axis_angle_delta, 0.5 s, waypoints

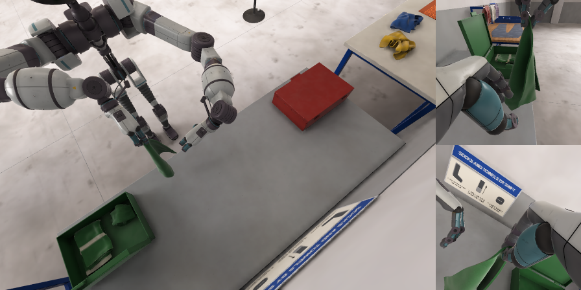R 770 -93 1235, 25 0 -97, 97 -2 25, 0, tips 21 50 153, 28 67 156, 6 53 151. L 810 72 1101, -48 -26 -84, -35 93 -9, 35, tips 22 -31 153, 30 -86 154, 6 -86 155. Base. Camera 1300 -29 1988, -38 20 -90, 60 80 -7

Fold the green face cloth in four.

right position: 0.1 0.1 0.0; rotation: -0.02 -0.11 0.99 0.4; thumb: 0.5 3.2 -1.4; index: 0.1 -2.6 -1.2; middle: 0.1 -0.4 -0.2
left position: 0.2 -1.4 -2.5; rotation: -0.18 0.89 0.42 17.2; gripper: 3.7; thumb: 0.0 0.2 -0.1; index: 0.0 -0.1 0.0; middle: 0.0 0.0 0.0
base: 0.0 0.0 0.0
